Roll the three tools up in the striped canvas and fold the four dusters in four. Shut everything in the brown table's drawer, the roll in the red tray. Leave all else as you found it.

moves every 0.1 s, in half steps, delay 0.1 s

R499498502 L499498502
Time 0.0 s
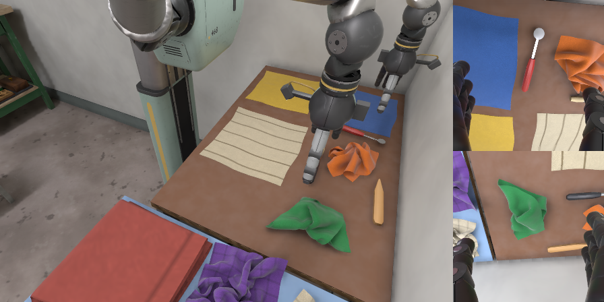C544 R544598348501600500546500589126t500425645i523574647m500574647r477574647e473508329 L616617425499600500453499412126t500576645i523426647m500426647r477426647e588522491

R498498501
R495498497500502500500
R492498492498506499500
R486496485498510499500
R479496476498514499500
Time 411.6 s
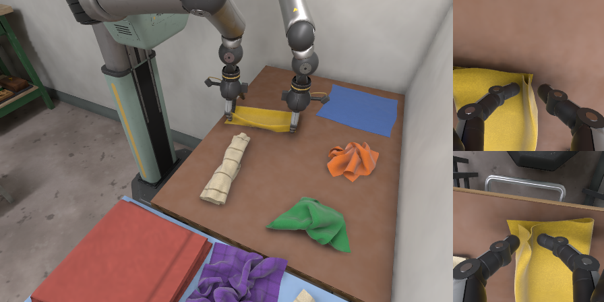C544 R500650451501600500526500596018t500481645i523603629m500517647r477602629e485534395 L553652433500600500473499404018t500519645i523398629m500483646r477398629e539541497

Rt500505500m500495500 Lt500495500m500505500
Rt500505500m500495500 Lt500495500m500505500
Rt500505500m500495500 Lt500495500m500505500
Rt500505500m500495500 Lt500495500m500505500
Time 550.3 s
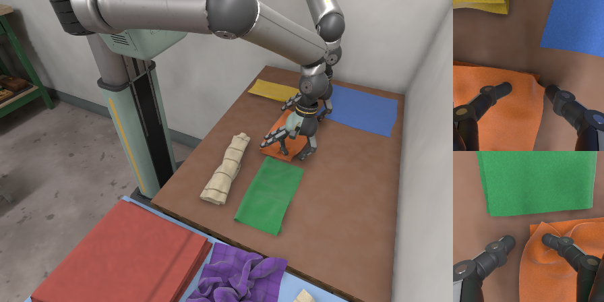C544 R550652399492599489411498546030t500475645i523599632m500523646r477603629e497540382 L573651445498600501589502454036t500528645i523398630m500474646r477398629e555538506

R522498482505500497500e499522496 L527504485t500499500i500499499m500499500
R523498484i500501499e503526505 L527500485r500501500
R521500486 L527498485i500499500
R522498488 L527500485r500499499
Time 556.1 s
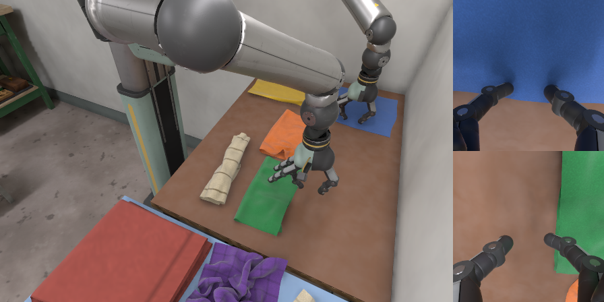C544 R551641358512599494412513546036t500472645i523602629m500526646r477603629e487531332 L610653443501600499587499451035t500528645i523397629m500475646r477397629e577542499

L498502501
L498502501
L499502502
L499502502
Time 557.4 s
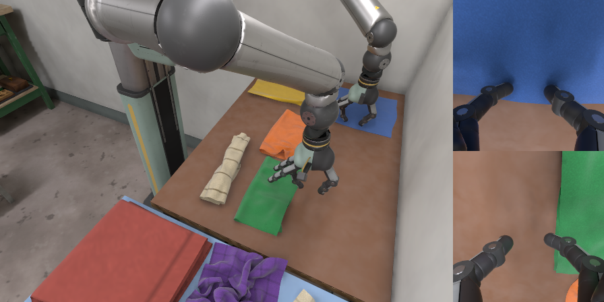C544 R551641358512599494412513546036t500472645i523602629m500526646r477603629e488531332 L611654441501600500587499451036t500528645i523397629m500474646r477397629e577543497

L495502448m500499501
L486502446499498498500
L480502447499496498500
L477502450
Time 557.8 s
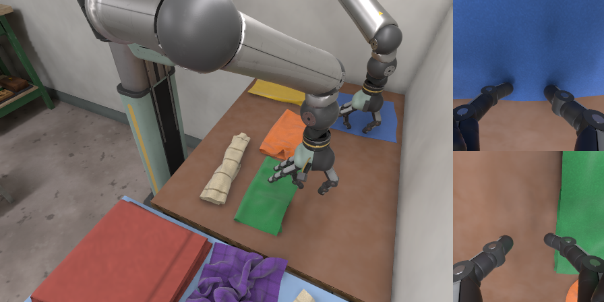C544 R551641358512599494412513546036t500472645i523602629m500526646r477603629e488531332 L610654430502600500588499452036t500528645i523397629m500474647r477397629e576545488

L475502451498496501500
L473502451
L471502452
L470502450m500498501
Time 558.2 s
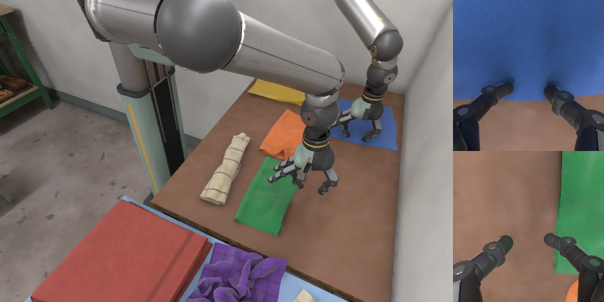C544 R551641358512599494412513546036t500472645i523602629m500526646r477603629e487531332 L605654419501600499589499454035t500528645i523397629m500475647r477397629e573546479

L471502452
L471502452
L471502454
L471504454
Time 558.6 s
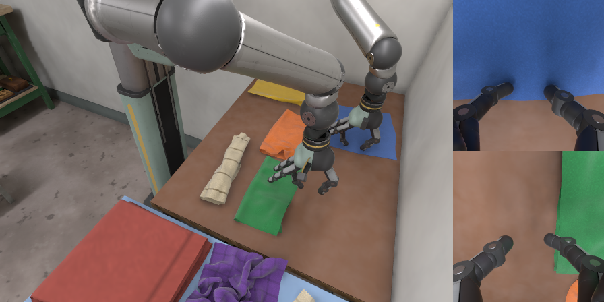C544 R551641358512599494412513546036t500472645i523602629m500526646r477603629e487531332 L600654408501600499589499454035t500528645i523397629m500474647r477397629e570548470

L470502454
L469502452m500497501
L471502452
L471502452499500498500
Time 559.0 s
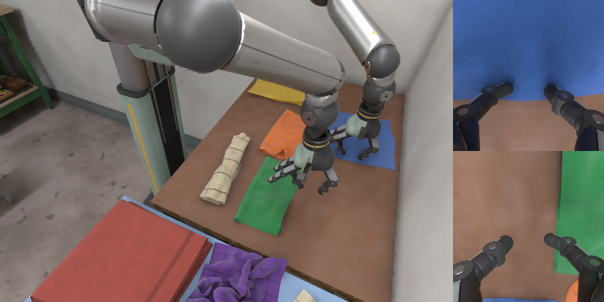C544 R551641358512599494412513546036t500472645i523602629m500526646r477603629e487531332 L594654398501600499589499454036t500528645i523397629m500474647r477397629e565550461

L472502458
L477504469
L487504483m500498500
L492502494
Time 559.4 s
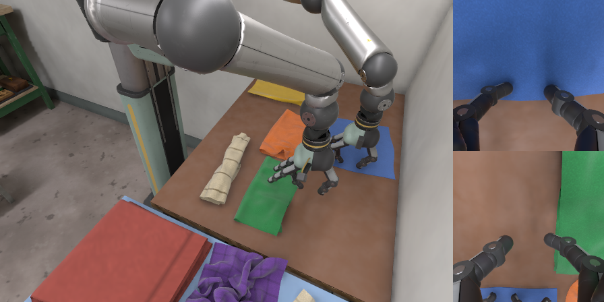C544 R551641358512599494412513546036t500472645i523602629m500526646r477603629e487531332 L590654389502600500589499454036t500528645i523397629m500474647r477397629e559552452

hold
L497502503
Lm500498501
R505500505500498500500 L497498505499498498500
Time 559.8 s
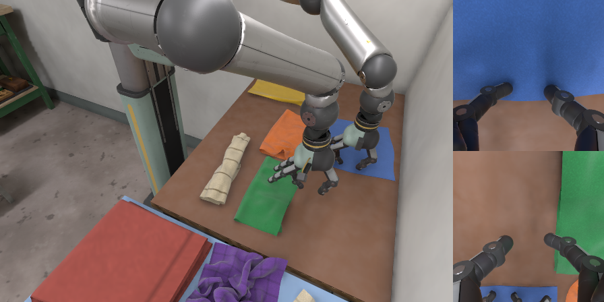C544 R551641358512599494412513546036t500472645i523602629m500526646r477603629e487531332 L589654389502600500589498454036t500528645i523397629m500474646r477397629e558552451

R520506511500496500500 L494492510497496497500
R536510520500494500500 L497486519497494495500
R549512531498494501500 L502484532497494495500m500501500
R553514538498494501500 L508486547497494497500
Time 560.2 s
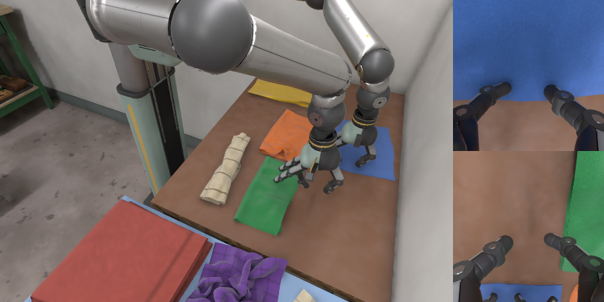C544 R557643360512599494411513543036t500472645i523602629m500526646r477603629e491532335 L589652391505600498590495457038t500528645i523397629m500472647r477397629e561550455

R554514540500494500500 L518490561497494497500
R546512535502496501500 L522494569
R542508533 L524496570499498498500
R535508532501496502500 L526496568499496498500
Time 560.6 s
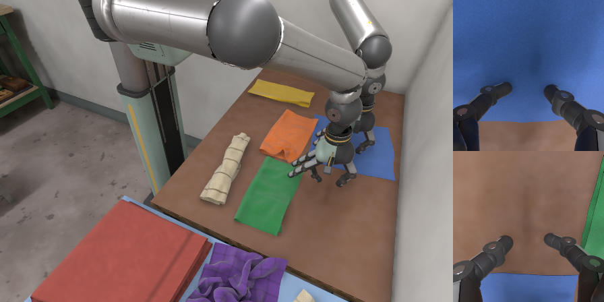C544 R568646368511599495409511540036t500472645i523602629m500526646r477603629e501536344 L593651404507600497591492460037t500528645i523397629m500473647r477397629e569547469

R535508532 L525498566
R538508534501496502500 L526498570500498500500
R540508535501496504500 L524500570501496502500
R543506536501498504500 L524500568501496504500
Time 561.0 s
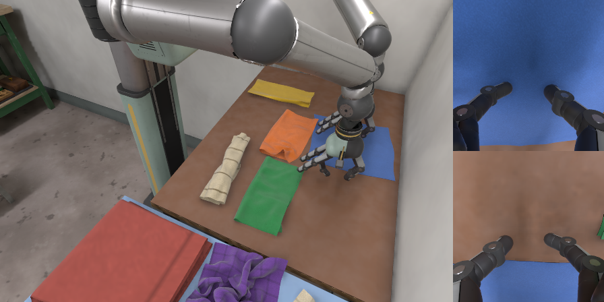C544 R577648376509600496408509537036t500472645i523602629m500526646r477603629e509539353 L599650419508600496592491462037t500528645i523397629m500473647r477397629e575545484

R541508539503496503500 L525502566502496506500
R541506539503496505500 L526502568503496505500e506496538
R541506537502496506500e537526587 L525502566503496505500e505496534
R536504536502498506500 L521500559e504500530
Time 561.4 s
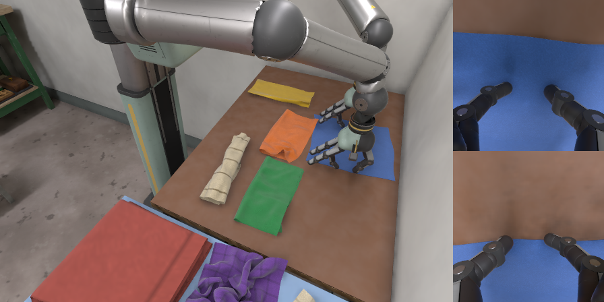C544 R586651384504600498407504535036t500472645i523602629m500526646r477603629e517545367 L605652434504600498593495465037t500528645i523397629m500473647r477397629e577544495

R528498530501498502500e522526575 L518502545501498504500
R513504517501498502500e511534543 L508506529
R503502503e504520522 L501500512e501502498
Re501506510
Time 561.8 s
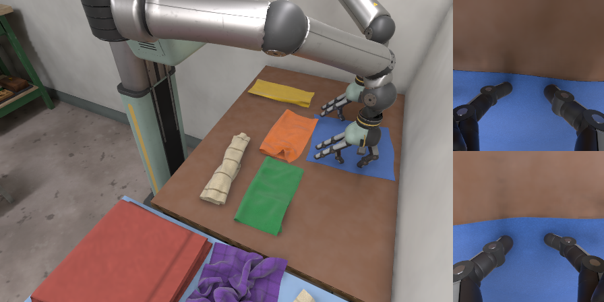C544 R592652390501600499406501534036t500472645i523602629m500526646r477603629e521549382 L609653443502600499594498466037t500528645i523397629m500473647r477397629e577545502

hold
hold
hold
R490502494 L498504501
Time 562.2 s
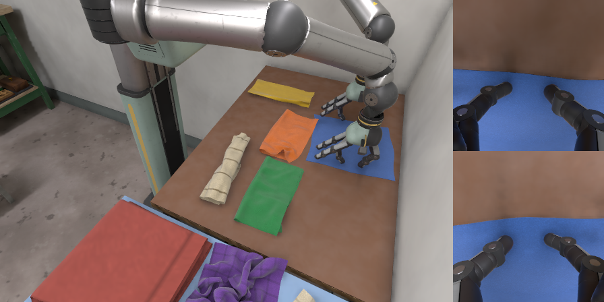C544 R592651390501600499406501534036t500472645i523602629m500526646r477603629e521549382 L609652442502600499594498466037t500528645i523397629m500473647r477397629e577544502

R486504487 L498506499
R489500488
hold
hold
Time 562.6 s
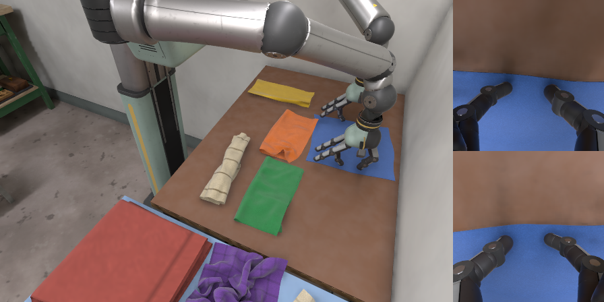C544 R591652388501600499406501534036t500472645i523602629m500526646r477603629e521549379 L609653442502600499594498466037t500528645i523397629m500473647r477397629e577545501

hold
L498500501
R496502499 L498502499
R496504499 L496502499
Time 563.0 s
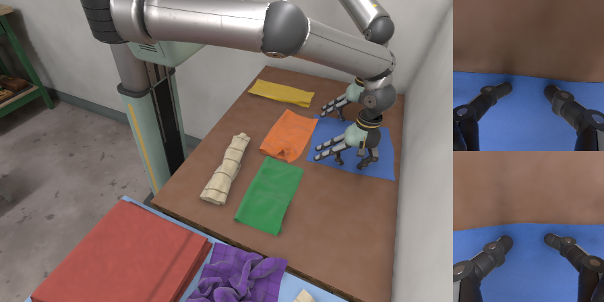C544 R591652388501600499406501534036t500472645i523602629m500526646r477603629e521549379 L609653442502600499594498466037t500528645i523397629m500473647r477397629e577545501

R496504499 L498502499
R496504499 L498504501m500501500
R496504499
R496506499 L498504501
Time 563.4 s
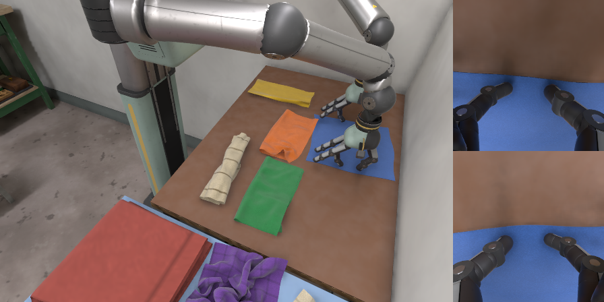C544 R591653388501600499406501534036t500472645i523602629m500526646r477603629e521550380 L609654442502600499594498466036t500528645i523397629m500474646r477397629e577545501

hold
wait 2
Rt500504500m500498501 Lt500497500m500503500
Rt500505500m500496501 Lt500495500m500504500
hold
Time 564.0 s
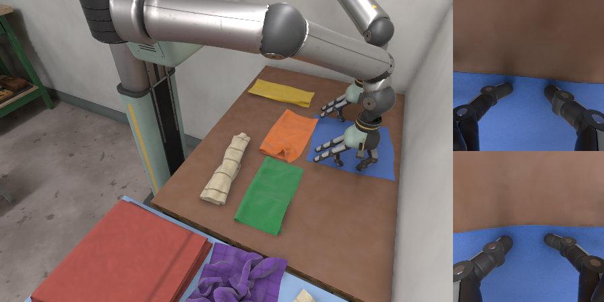C544 R591653388501600499406501534036t500473645i523602629m500526646r477603629e521550380 L609654442501600499594498466035t500527645i523397629m500474646r477397629e577545501

Rt500505500m500496500 Lt500495500m500504501
Rt500505500m500496500 Lt500495500m500504501
R496504499t500505500m500496500 L498504501t500495500
Rt500505500 Lt500495500m500504500
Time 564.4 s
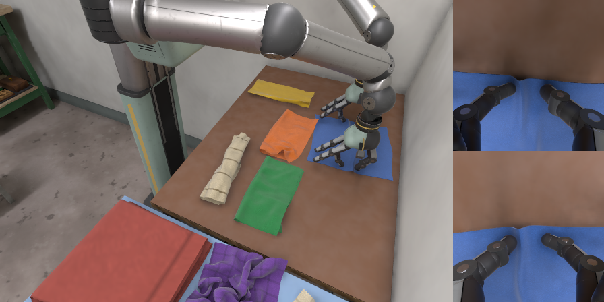C544 R591653388501600499406501534027t500478645i523602629m500522646r477603629e521550380 L609654442501600499594498466026t500522645i523397629m500478646r477397629e577545501

Rt500505500m500496501 Lt500495500m500504500
Rt500505500m500496501 L498502501t500495500m500504500
Rt500505500 Lt500495500m500504501
R496506499t500505500m500496500 L498504501t500495500m500503501
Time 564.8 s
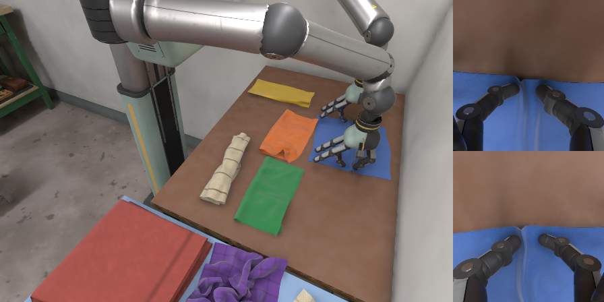C544 R591653388501600499406502534018t500483645i523602629m500518646r477603629e521550380 L609654442502600499594498466017t500517645i523397629m500482646r477397629e577545501

Rt500505500m500495500 Lt500495500m500504501
R496504499t500505500 Lt500495500m500504500
Rt500504500m500496500 Lt500495500m500504500
Rt500504500m500496500 Lt500495500m500504500
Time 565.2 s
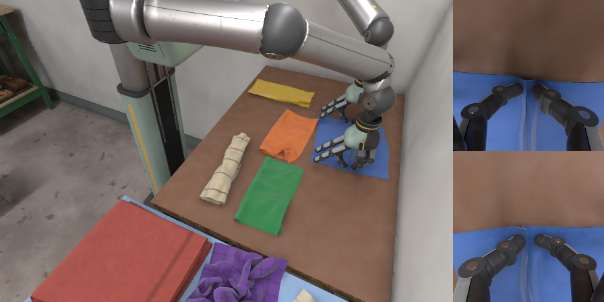C544 R591653388501600499406502534008t500488645i523602629m500514646r477603629e521550380 L609654442502600499594498466007t500512645i523397629m500487646r477397629e577545501

Rt500504500m500496500 Lt500495500
R494506502t500505500m500495500 Lt500495500m500504500
Rt500505500m500495500 Lt500500499m500505500
Rt500502499m500498499 L496504501t500499500m500501500
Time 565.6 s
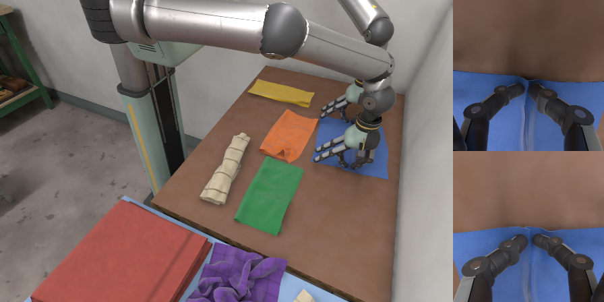C544 R591653388502600499406502534004t500490645i523602629m500512647r477603629e521550380 L609654442502600498594498466003t500509645i523397629m500488647r477397629e577545501

R496506499t500507497i500498502m500490496r500499501 Lt500493497i500501501m500509496r500502502
R496504499t500511495i500494505m500484493r500496504 L498504501t500488495i500504503m500515493r500505504
Rt500513494m500480491r500493506 Lt500485493i500507506m500520490r500506505
R494504500i500494505r500493506 Li500507505r500506505
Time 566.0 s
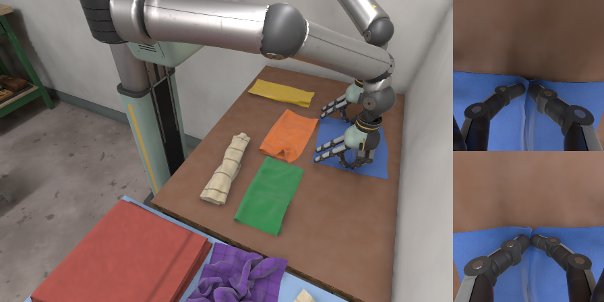C544 R591653388501600499406502534000t500493644i523601631m500509646r477602630e521550380 L609654442502600499594498466002t500508645i523399630m500489647r477399630e577545501

Ri500494505r500493505 Li500506505r500506505
Ri500494505r500493505 Li500506505r500506505
Ri500493505r500494504 Li500507504r500507505
Rr500493504 Li500506504r500507504
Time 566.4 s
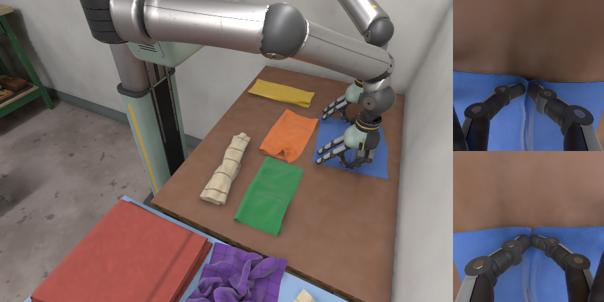C544 R591653388502600499406502534000t500494644i523594637m500508646r477593637e521550380 L609654442502600499594498466001t500508645i523406636m500489646r477406636e577545501

R496506499r500494504 Li500505503r500507504
Ri500498501r500494504 L498506501i500507504r500507504
Ri500498501r500494503 Li500506503r500507504
Ri500497501r500498501 L496504501r500507504
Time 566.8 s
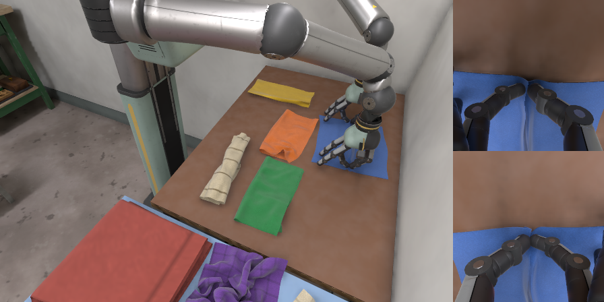C544 R591653388502600499406502534000t500494644i523589640m500508646r477586642e521550380 L609654442502600498594498466001t500508645i523413641m500489646r477414641e577545501

Ri500496502 Li500504502
Ri500496502r500498501 Li500504502
Ri500495503r500498501
R493504498i500495502
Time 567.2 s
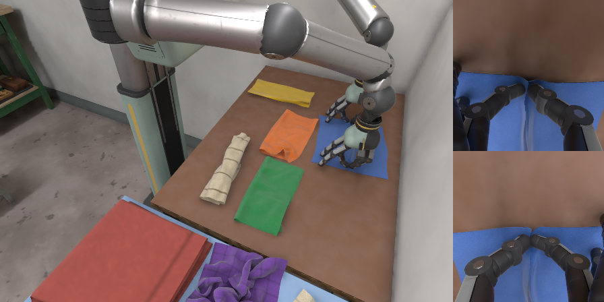C544 R591653388501600499406502534000t500494644i523585642m500508646r477583643e521550380 L609654442502600499594498466001t500508645i523419644m500489646r477420645e577545501

Rr500498500 Li500502501
Ri500498501
Ri500498501r500498501
R496506499r500498501
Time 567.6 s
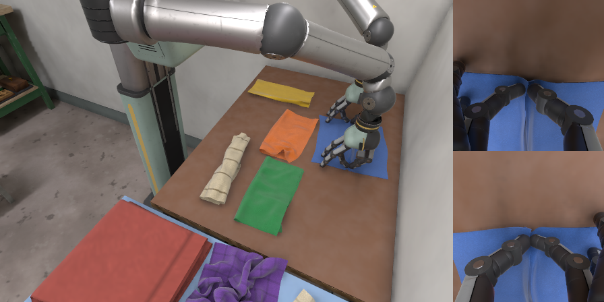C544 R591653388502600499406502534000t500494644i523580644m500508646r477580644e521550380 L609654442502600499594498466001t500508645i523422645m500489646r477421645e577545501

hold
hold
R491496498499500496500 L495494503501498498500
R488484501498500492500 L491482504498498494500
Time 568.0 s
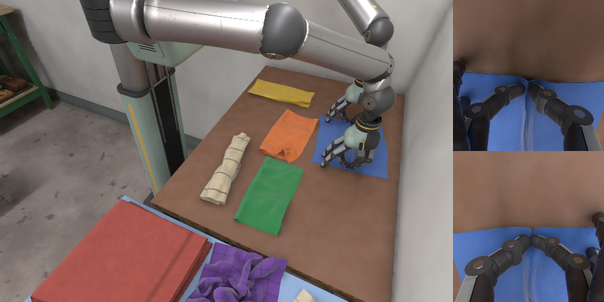C544 R591653388502600499406502534000t500494644i523578645m500508646r477578645e521550380 L609654442502600499594498466001t500508645i523422645m500489646r477421645e577545501

R482468503497500490500 L483470506497500490500m500519491
R477456508497500488500 L478458510496500486500
R470454512497502488500t500511495 L474454513497502488500
R467458515497502490500 L474458513497504490500
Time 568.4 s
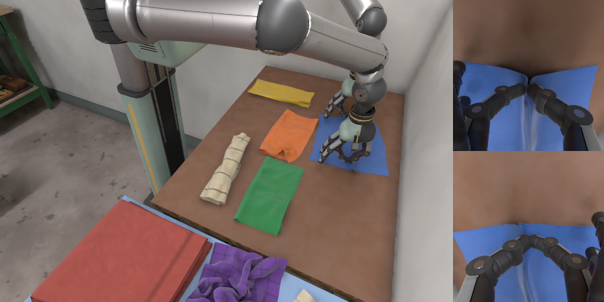C544 R587646389510599497407510534000t500495644i523578645m500507646r477578645e518543369 L606647444510599497594489467000t500507645i523422645m500489646r477421645e577541508

R467462515497504490500 L474464513496504493500
R467464515497504490500 L474466513496504493500
R465466515496504493500 L474464513497504490500
R465466515497504495500t500508496i500496501m500487494r500497501 L474464513498504492500
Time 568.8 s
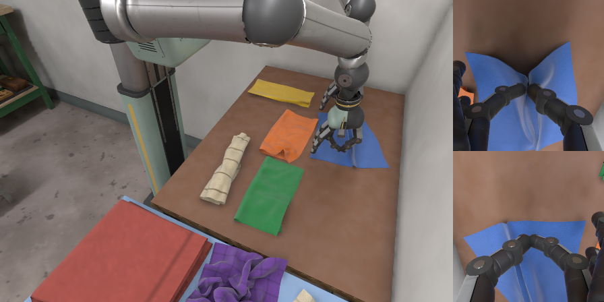C544 R581638393517598494409518536000t500495644i523578645m500507646r477578645e513536361 L601639447516598494592482464000t500507645i523422645m500489646r477421645e576537516

R465464517499506496500t500502499i500495502m500497499r500494502 L474464513499506496500
R465464517499506498500t500501499i500502499m500498499r500502499 L474464513499506498500
R465466515500506500500t500500499i500509496m500498499r500509496 L476464510500506500500
R465464515500506500500t500501499i500512494r500512494 L478464510501506502500e493476514
